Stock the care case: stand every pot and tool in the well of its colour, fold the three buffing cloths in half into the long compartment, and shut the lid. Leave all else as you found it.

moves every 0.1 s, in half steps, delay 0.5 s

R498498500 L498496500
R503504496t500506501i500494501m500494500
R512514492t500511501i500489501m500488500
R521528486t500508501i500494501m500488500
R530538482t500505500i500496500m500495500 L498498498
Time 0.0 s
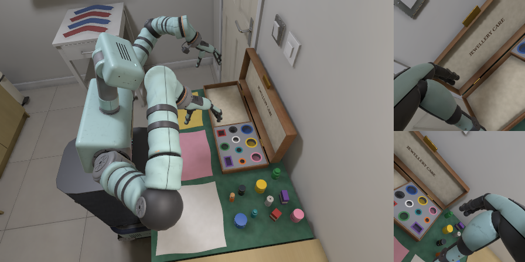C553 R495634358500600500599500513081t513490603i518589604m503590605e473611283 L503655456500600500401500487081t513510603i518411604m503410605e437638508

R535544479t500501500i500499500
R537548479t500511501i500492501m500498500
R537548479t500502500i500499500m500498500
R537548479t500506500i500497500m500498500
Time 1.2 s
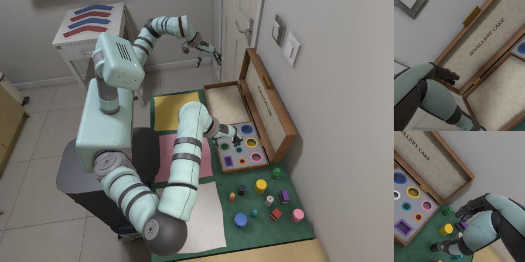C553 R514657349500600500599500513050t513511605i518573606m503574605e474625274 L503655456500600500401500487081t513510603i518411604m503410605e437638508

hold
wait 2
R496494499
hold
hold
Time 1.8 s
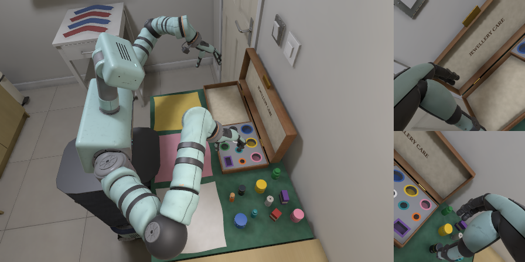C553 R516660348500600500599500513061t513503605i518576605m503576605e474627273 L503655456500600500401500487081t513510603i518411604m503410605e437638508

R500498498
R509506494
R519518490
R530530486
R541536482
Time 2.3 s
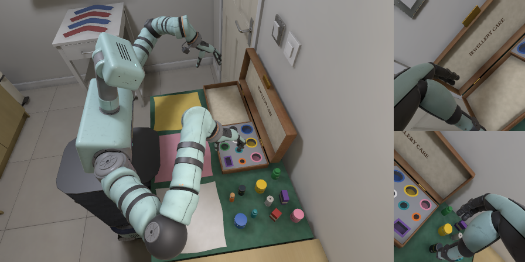C553 R515659348500600500599500513061t513503605i518576605m503576605e473627273 L503655456500600500401500487081t513510603i518411604m503410605e437638508

R543540480
R545542479
R547544479
R545544479
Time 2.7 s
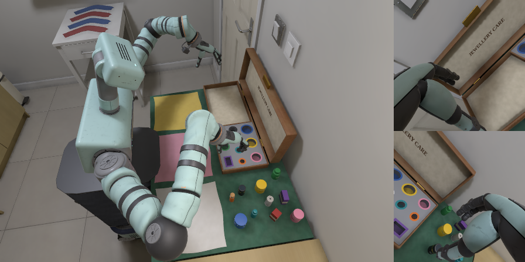C553 R519663347500600500599500513061t513503605i518576605m503576605e474628272 L503655456500600500401500487081t513510603i518411604m503410605e437638508

R545544479
R545542481
R541540482
R536534483
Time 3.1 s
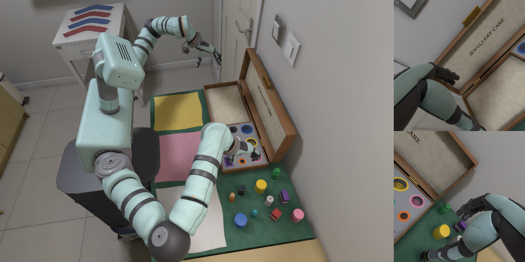C553 R529672342500600500599500513061t513503605i518576605m503576605e475633271 L503655456500600500401500487081t513510603i518411604m503410605e437638508

R527524487
R516514493
R507506495
hold
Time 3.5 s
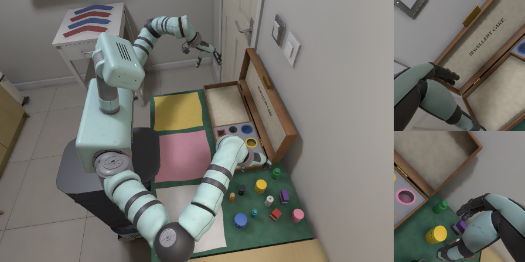C553 R540683338500600500599500513061t513503605i518576605m503576605e477638271 L503655456500600500401500487081t513510603i518411604m503410605e437638508

hold
hold
R500508500t500503500i500495500m500495500
R504520499
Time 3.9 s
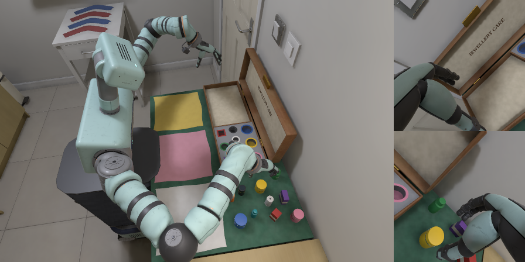C553 R545688336500600500599500513061t513503605i518576605m503576605e478642272 L503655456500600500401500487081t513510603i518411604m503410605e437638508

R511532496
R513544495t500502500i500499500
R511550496t500505500i500496500m500498500
R509550498t500499500i500500501m500500499
R504550499t500502500i500498500m500499500
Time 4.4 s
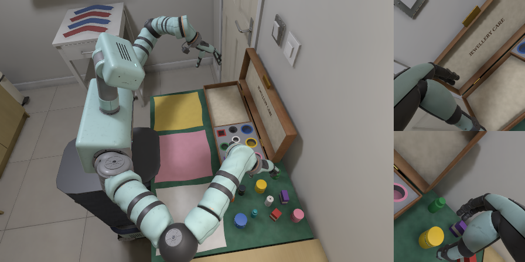C553 R546689336500600500599500513060t513503605i518575605m503576605e478643272 L503655456500600500401500487081t513510603i518411604m503410605e437638508

R500548498t500500499i500502500m500501500
R498534500
R498520500
R498508500
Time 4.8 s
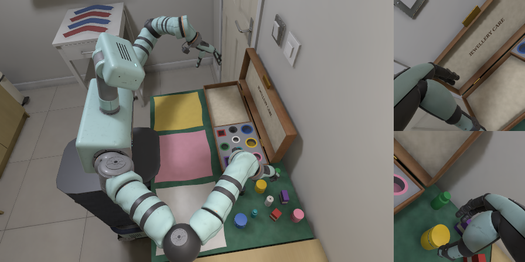C553 R549699335500600500599500513052t513506605i518571605m503571605e480647272 L503655456500600500401500487081t513510603i518411604m503410605e437638508

hold
hold
Rt500504500i500498500m500497500
Rt500506500i500496500m500495500
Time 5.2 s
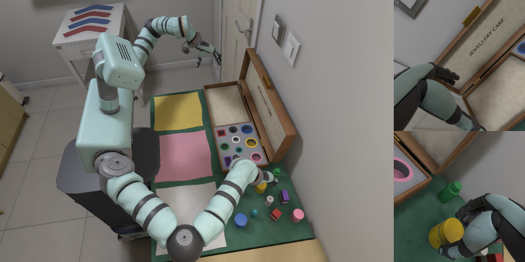C553 R550709335500600500599500513051t513508604i518571606m504571605e481652273 L503655456500600500401500487081t513510603i518411604m503410605e437638508

Ri500496500m500495500
Rt500505500i500495500m500495500
Rt499504500i500495500m500495500
Rt499504500i500495500m500495500
Rt500504500i500494500m500495500
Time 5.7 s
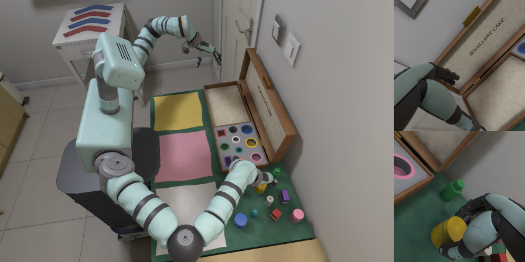C553 R550711335500600500599500513049t513509604i518571606m504570605e481653273 L503655456500600500401500487081t513510603i518411604m503410605e437638508

Rt500499500i500499500m499500500
Rt500505499i500497499m500499499
Rt501511499i500494499m500498499
Rt501514498i500491498m501496499
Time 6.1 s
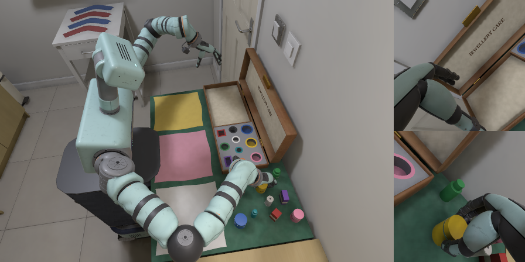C553 R550711335500600500599500513038t513514604i518565606m504564605e481653273 L503655456500600500401500487081t513510603i518411604m503410605e437638508

hold
Rt501513497i499490498m500494499
hold
Rm500495499
R498494500
R498480500
R498462502
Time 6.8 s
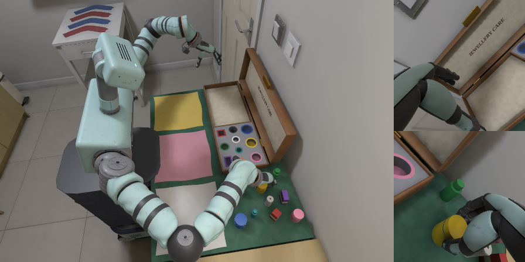C553 R550711335500600500599500513034t513516604i518563605m504562605e481653273 L503655456500600500401500487081t513510603i518411604m503410605e437638508

R496444507
R494436519
R489450543
R486472567
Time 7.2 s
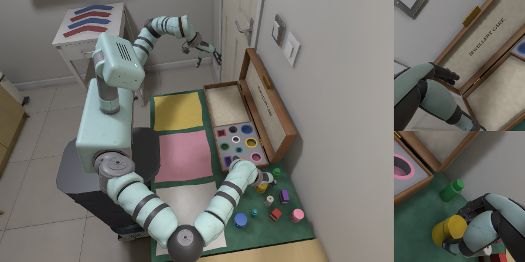C553 R550710335500600500599500513034t513516604i517563605m503561605e481653273 L503655456500600500401500487081t513510603i518411604m503410605e437638508

R484486578
R483492580
R488494579
R493494580
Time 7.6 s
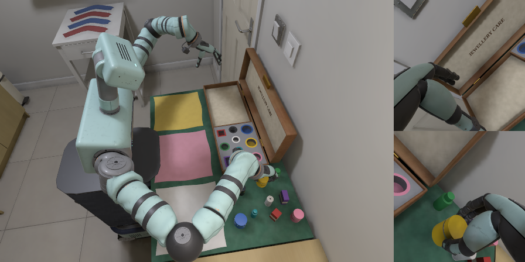C553 R549699338500600500599500513034t513516604i517563605m503561605e481648273 L503655456500600500401500487081t513510603i518411604m503410605e437638508

R499496582
R502500580
R504500578
R506500577
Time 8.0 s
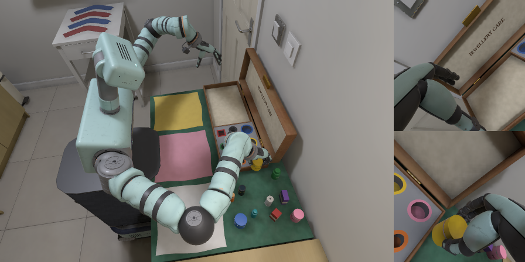C553 R546697355500600500599500513034t513516604i517563605m503561605e488647283 L503655456500600500401500487081t513510603i518411604m503410605e437638508

R505508566
R502516551
R500520529
R498520508
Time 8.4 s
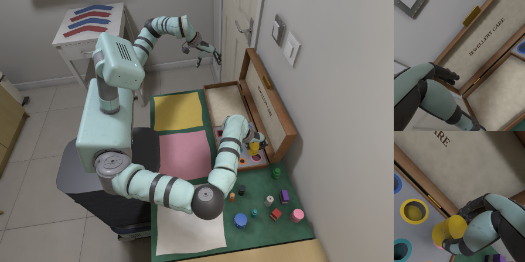C553 R546697373500600500599500513034t513516604i517563605m503561605e496647297 L503655456500600500401500487081t513510603i518411604m503410605e437638508

R498512498
hold
hold
hold
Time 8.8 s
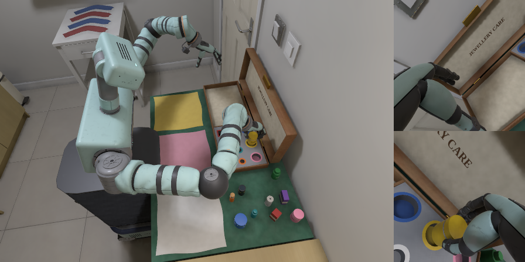C553 R547700387500600500599500513034t513516604i517563605m503561605e500649311 L503655456500600500401500487081t513510603i518411604m503410605e437637508

hold
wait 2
R497498495
hold
R498496498
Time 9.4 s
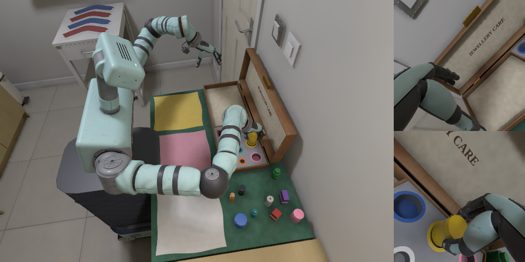C553 R547703387500600500599500513034t513516604i517563605m503561605e500651313 L503655456500600500401500487081t513510603i518411604m503410605e437637509

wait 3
R498498498
R498500498
R498502498
R498504500
R498504500
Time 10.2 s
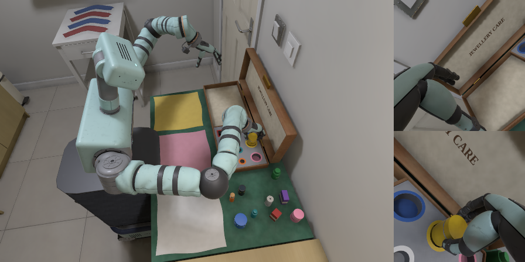C553 R547703387500600500599500513034t513516604i517563605m503561605e500651312 L503655456500600500401500487081t513510603i518411604m503410605e437638508

R498506498
R498506498
R498506498
R496506499
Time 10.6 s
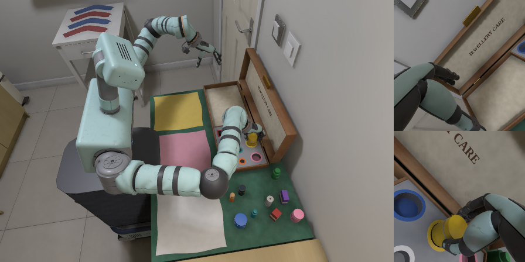C553 R548704387500600500599500513034t513516604i517563605m503561605e500651312 L503655456500600500401500487081t513510603i518411604m503410605e437638508

R496506499
R498506500
R498506498
R498506498
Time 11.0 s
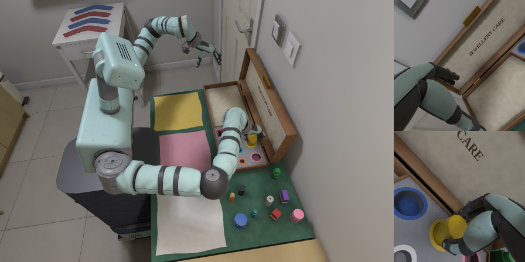C553 R548706387500600500599500513034t513516604i517563605m503561605e500652313 L503655456500600500401500487081t513510603i518411604m503410605e437638508

hold
hold
hold
R498498498t500507499i500495499m500498499
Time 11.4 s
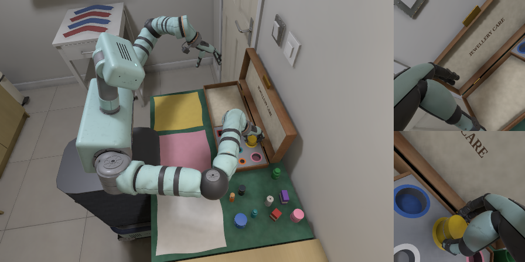C553 R548708387500600500599500513034t513516604i517563605m503561605e500653313 L503655456500600500401500487081t513510603i518411604m503410605e437638508

Rt500501500i500499500m500499500
Rt500499500i500501500m500501500
Rt500499500i500502500m500502500
Rt500498500i500502500m500503500
Rt500497500i500503500m500503500
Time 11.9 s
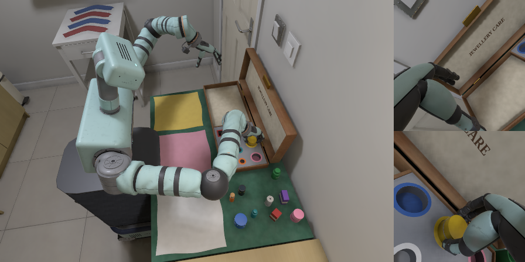C553 R548709387500600500599500513034t513516604i517563605m503561605e500654313 L503655456500600500401500487081t513510603i518411604m503410605e437637508

Rt500495500i500504500m500506500
Rt500496500i500504500
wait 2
R498488500
R498470500
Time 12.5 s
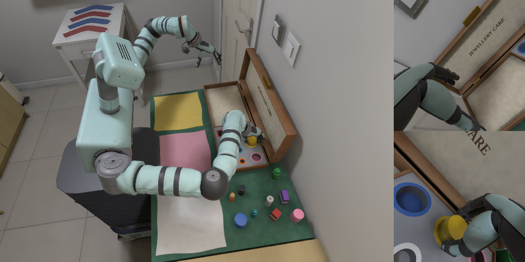C553 R548709387500600500599500513040t513513604i518566605m503565605e500654313 L503655456500600500401500487081t513510603i518411604m503410605e437638508

R496452497
R495438495e498474498
R492440480e495476483
R483458454
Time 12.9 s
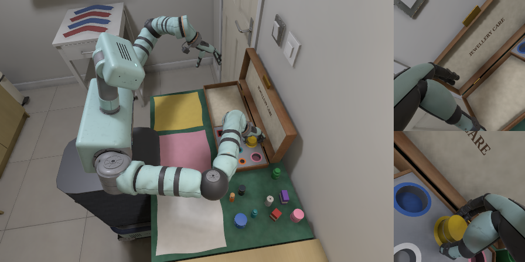C553 R548709387500600500599500513048t512509604i518569605m503569605e500654313 L503655456500600500401500487081t513510603i518411604m503410605e437638508

R477476434
R475490425
R474498421
R474498421
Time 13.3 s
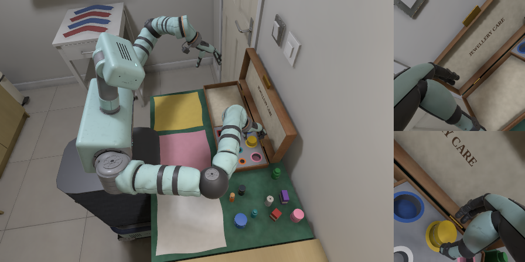C553 R547700387500600500599500513048t512509604i518569605m503570605e500649312 L503655456500600500401500487081t513510603i518411604m503410605e437637508

R473498423
R473498423
R475498423
R473498423
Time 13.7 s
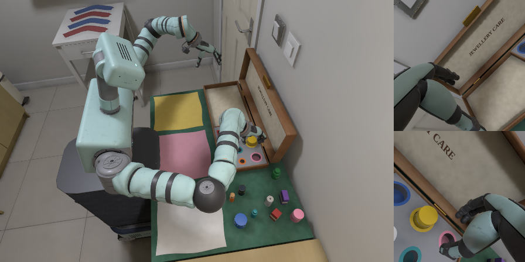C553 R543694374501600500599499513048t512509604i518569605m503570605e496645299 L503655456500600500401500487081t513510603i518411604m503410605e437638508

R473498423
R475498423
R476510430
R478528440
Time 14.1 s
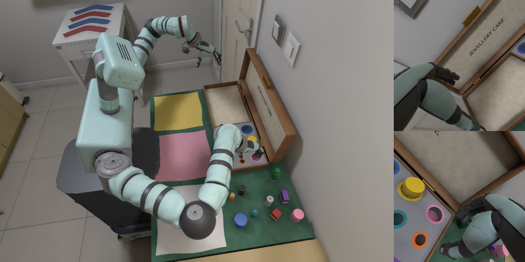C553 R538694357501600500599499513048t512509604i518569605m503570605e488644283 L503655456500600500401500487081t513510603i518411604m503410605e437638509

R486542460
R493552484
R498548498
R500536500
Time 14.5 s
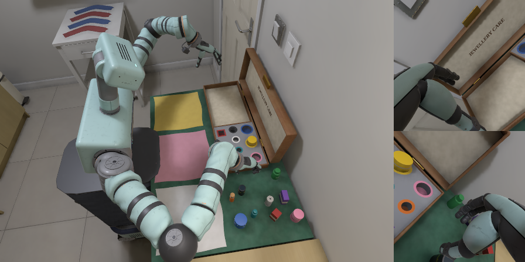C553 R533694340501600500599499513048t512509604i518569605m503570605e476642270 L503655456500600500401500487081t513510603i518411604m503410605e437638509

R498520500
R496506501
L496496499
hold
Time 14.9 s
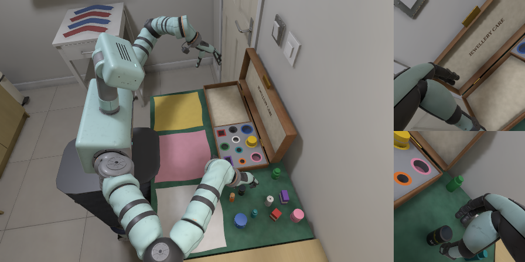C553 R530704331500600500599500513048t512509604i518569605m503570605e470645264 L503655456500600500401500487081t513510603i518411604m503410605e437638508

hold
hold
hold
R500496502
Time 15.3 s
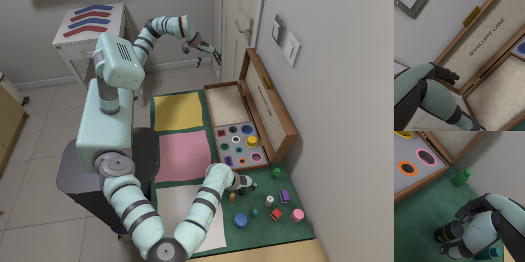C553 R530709331500600500599500513048t512509604i518569605m503570605e471647264 L503655456500600500401500487081t513510603i518411604m503410605e437638508

hold
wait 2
Rt500506500i500495500m500495500
hold
Rt500506500i500495500m500495500
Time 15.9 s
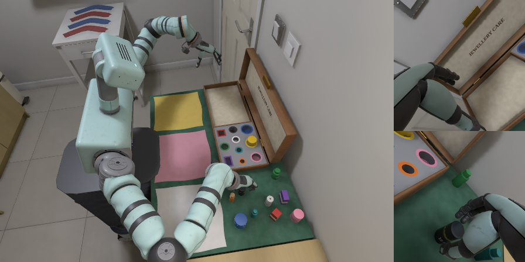C553 R530709332500600500599500513048t512509604i518569605m503570605e471647264 L503655456500600500401500487081t513510603i518411604m503410605e437638508

Rt500504500i500495500m500495500
Rt500504500i500495500m500495500
Ri500495500m500495500
Rt500504500i500495500m500495500
Rt500504500i500495500m500495500
Rt500504500i500495500m500495500
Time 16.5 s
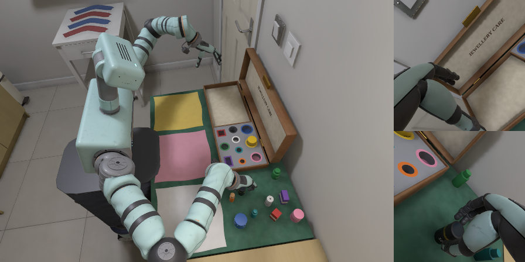C553 R530709332500600500599500513038t513514604i518565605m503565605e471647265 L503655456500600500401500487081t513510603i518411604m503410605e437638508

Rt500504500i500495500m500495500
Rt500499500i500499500m500495500
Rt500504499i500498499m500499499
Rt501510498i500495498m500499499
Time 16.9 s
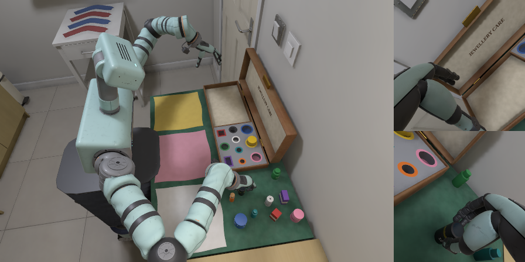C553 R530709332500600500599500513028t513518604i518559605m503559605e471647265 L503655456500600500401500487081t513510603i518411604m503410605e437638508

Rt501514497i500493498m500498499
Rt501510498i500495499
Ri499494499m501496499
Ri499493498
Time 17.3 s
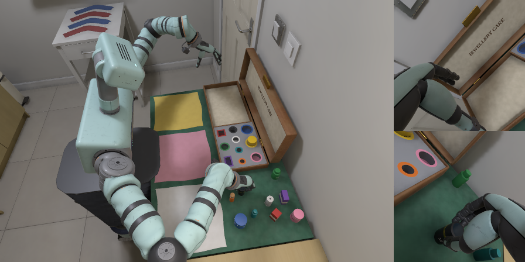C553 R530709332500600500599500513023t513519605i518555606m503554606e471647265 L503655456500600500401500487081t513510603i518411604m503410605e437638508

Rt500509498
hold
R498488500t500511497
R498472500
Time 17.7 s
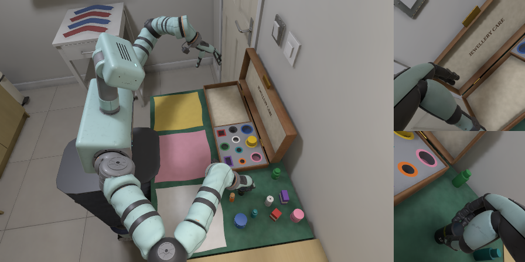C553 R530709332500600500599500513021t513522604i518555605m503555605e471647265 L503655456500600500401500487081t513510603i518411604m503410605e437638508

R498454502t501511497m500496498
R497438505i500493498
R497440522t501512497
R498456549
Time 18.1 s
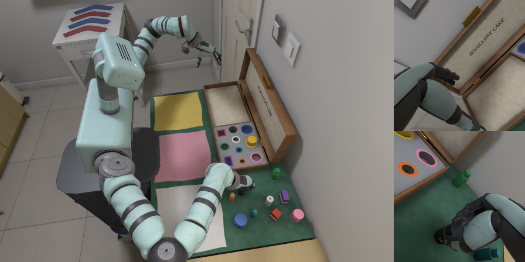C553 R530709332500600500599500513021t513521604i518554605m504555605e471647265 L503655456500600500401500487081t513510603i518411604m503410605e437638508

R500476569i499492498
R498490577
R498494579t502513497m500495499
R498496579
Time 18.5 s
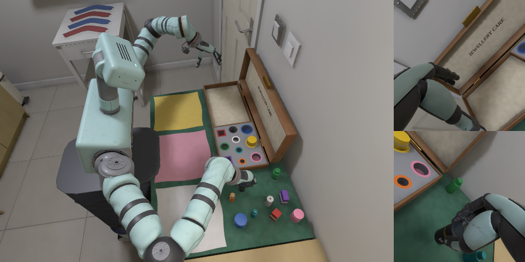C553 R530699333500600500599500513021t513521604i518554605m504555605e470643264 L503655456500600500401500487081t513510603i518411604m503410605e437638508

R498498579m500495498
R496496579t501513497
R498496577
R498498577
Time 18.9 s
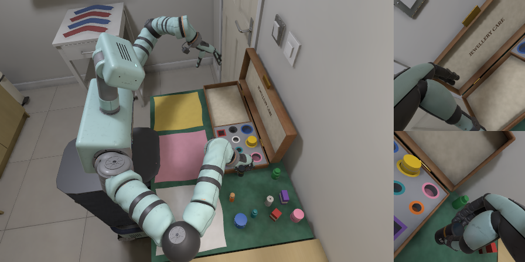C553 R530695348500600500599500513020t513521604i518554605m503555605e480643273 L503655456500600500401500487081t513510603i518411604m503410605e438638508

R498496579
R498496579
R496498577
R496496577
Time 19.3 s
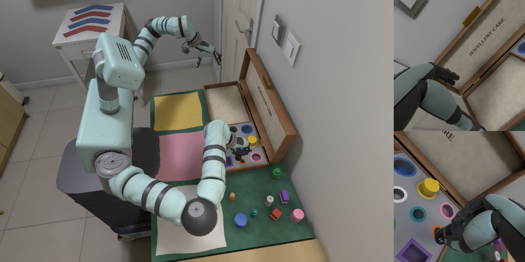C553 R530694366500600500599500513020t513521604i518554605m503554605e490644287 L503655456500600500401500487081t513510603i518411604m503410605e437638508

R498496577e512494580
R498498577e506490577
R498504569e504498570
R498518551e501504555
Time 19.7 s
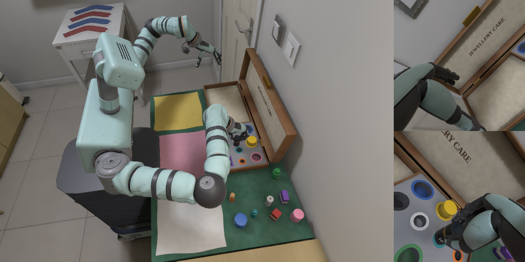C553 R530695384500600500599500513020t513521604i518554605m503554605e497644304 L503655456500600500401500487081t513510603i518411604m503410605e437638508

R498526530e500508537
R500524510
R498518500
R498506498
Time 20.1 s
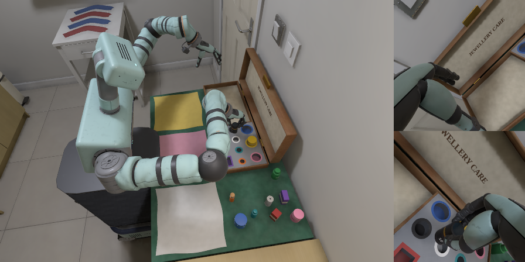C553 R529695401500600499599500513020t513521604i518554605m503554605e500642321 L503655456500600500401500487081t513510603i518411604m503410605e437637508

hold
hold
hold
hold
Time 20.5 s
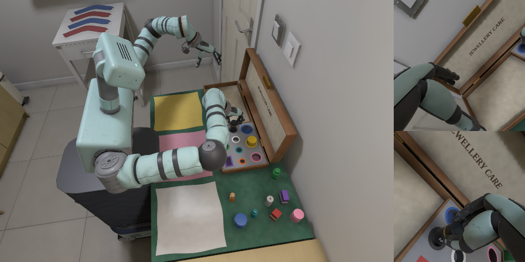C553 R529701407500600500599500513020t513521604i518554605m503554605e500643330 L503655456500600500401500487081t513510603i518411604m503410605e438638508

R499496496
Rt500513496i500491497
R497496495
hold
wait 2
